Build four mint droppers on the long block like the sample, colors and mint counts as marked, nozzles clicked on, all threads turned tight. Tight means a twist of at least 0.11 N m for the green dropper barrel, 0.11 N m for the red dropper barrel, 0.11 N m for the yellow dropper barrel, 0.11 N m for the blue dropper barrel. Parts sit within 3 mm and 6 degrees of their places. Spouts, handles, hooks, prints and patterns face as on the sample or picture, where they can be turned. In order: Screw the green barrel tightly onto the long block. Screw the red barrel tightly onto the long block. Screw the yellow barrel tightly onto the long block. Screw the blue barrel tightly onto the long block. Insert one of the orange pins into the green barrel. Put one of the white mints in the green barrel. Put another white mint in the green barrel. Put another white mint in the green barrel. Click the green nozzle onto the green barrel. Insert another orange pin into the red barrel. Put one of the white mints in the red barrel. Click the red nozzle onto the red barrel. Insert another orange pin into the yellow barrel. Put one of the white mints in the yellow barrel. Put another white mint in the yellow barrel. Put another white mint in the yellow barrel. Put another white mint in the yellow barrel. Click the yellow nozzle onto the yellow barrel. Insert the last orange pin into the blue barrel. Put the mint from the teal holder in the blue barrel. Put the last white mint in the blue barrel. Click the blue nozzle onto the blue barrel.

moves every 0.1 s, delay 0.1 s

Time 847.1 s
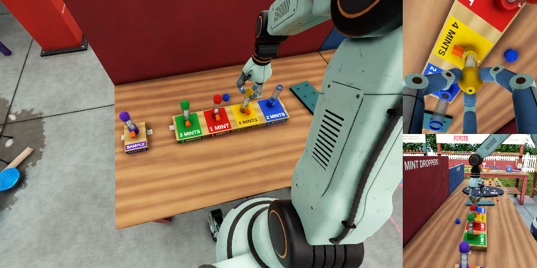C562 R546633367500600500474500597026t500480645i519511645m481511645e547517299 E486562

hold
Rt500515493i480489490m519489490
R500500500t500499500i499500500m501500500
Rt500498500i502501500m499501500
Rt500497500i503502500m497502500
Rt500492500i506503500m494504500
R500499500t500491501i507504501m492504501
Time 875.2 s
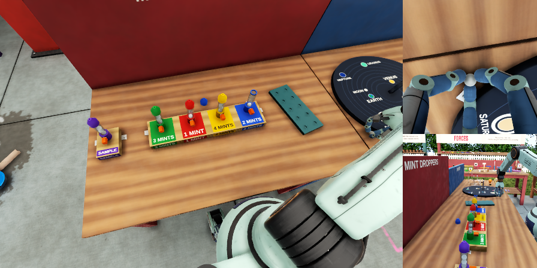C562 R680665341500600501545499589014t500485646i514508646m488507646e617557301 E486562

hold
R499493500
R496485501
R482480504
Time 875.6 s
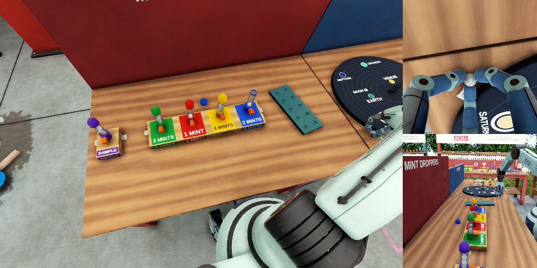C562 R680663341500600501545499589014t500485646i514508646m488507646e617556301 E486562

R466479508
R453478511
R446479512i495497498m505496498
R443480513m505496497
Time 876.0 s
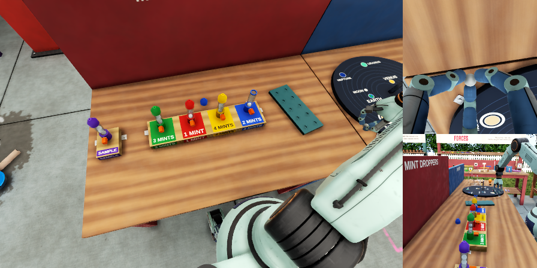C562 R664654344500600501545499589014t500485646i514508646m488507646e607544302 E486562

R441481514i494496497m506496497
R442482514t500504498
R442482513
R441482514
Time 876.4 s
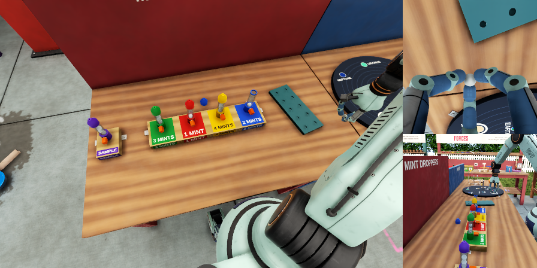C562 R638646350501600501545499589014t500485646i514507646m488507646e591531302 E486562

R441483514
R442484514
R442484514
R442484514499500500500
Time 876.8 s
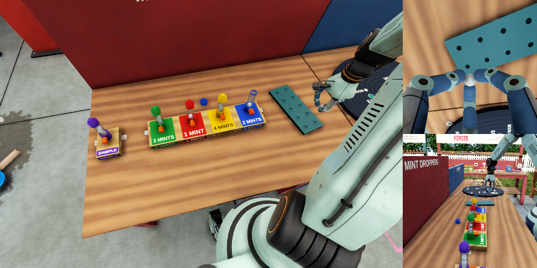C562 R612638356501600501545499589013t500485646i514507646m488507646e575522300 E486562

R442484514
R441484514500500501500
R441484514
R441485514
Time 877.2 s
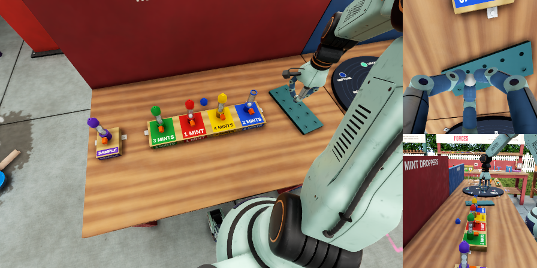C562 R586631362501600500545500589013t500485646i514507646m488507646e562517297 E486562

R443485514
R449487513
R457489511
R471493507
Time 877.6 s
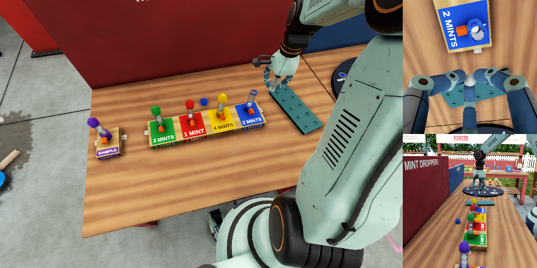C562 R562625367501600500545500589013t500485646i514507646m488507646e553515295 E486562

R483496504
R493498502
hold
hold
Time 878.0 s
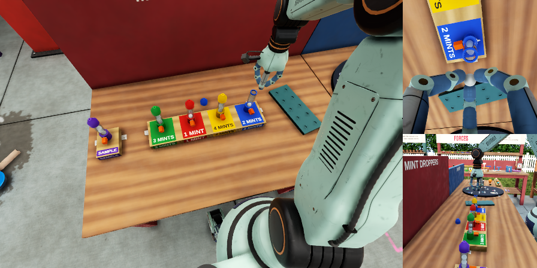C562 R555623369500600500545500589013t500485646i514507646m488507646e550515295 E486562

hold
R494502500
R489505499
R488511499
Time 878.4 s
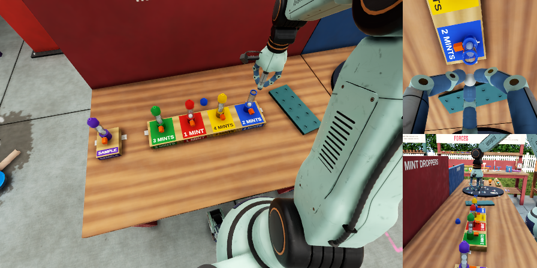C562 R554624369500600500545500589013t500485646i514507646m488507646e550515295 E486562

R489515499
R493514500
R498510500t500503499i496498498m504497498
R500506500t500501499i499499499m501499499
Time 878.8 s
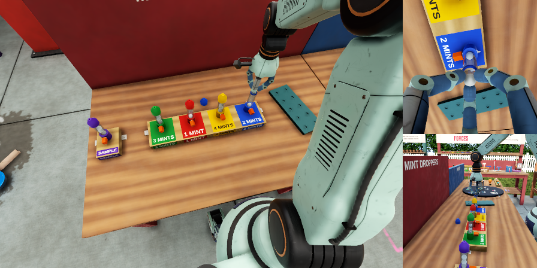C562 R550630368500600500545500589014t500485646i514507646m488507646e548516298 E486562

R500503500t500499500i501501500m499501500
Rt500497500i503502500m497502500
Rt500495500i504502500m496503500
Rt500494500i505503500m493504500
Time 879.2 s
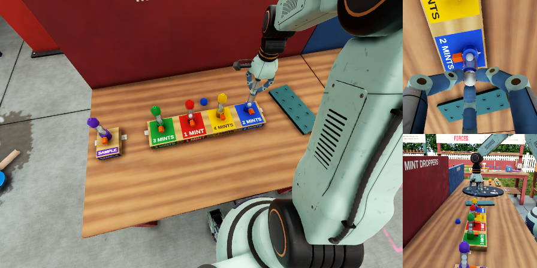C562 R550631368500600500545500589018t500482646i516508646m486508646e548517299 E486562

Rm495503500
hold
R500498500500499500500t500498500i502502500m497502500
R500489498501496500500
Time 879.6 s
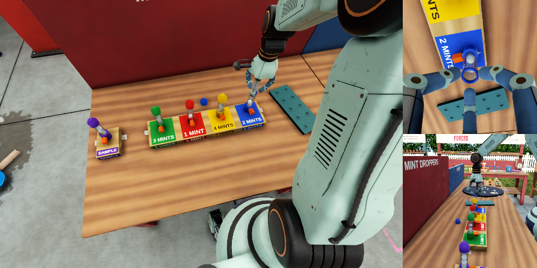C562 R550631368500600500545500589029t500477646i520511646m480511646e548517298 E486562

R502483493501492500500
R504490481501485500500
R506505473502478500500
R506530477504471500500
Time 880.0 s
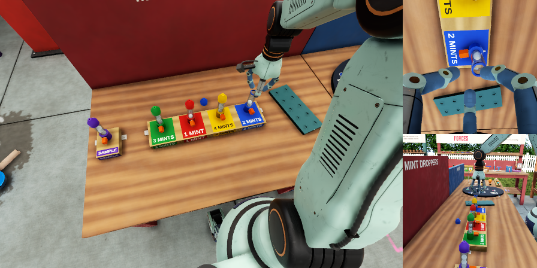C562 R551627363500600502528498596033t500476646i521512646m478513646e548513293 E486562

R504550486504467500500
R500556498503470499500
R498550506503476499500
R498535507502487500500
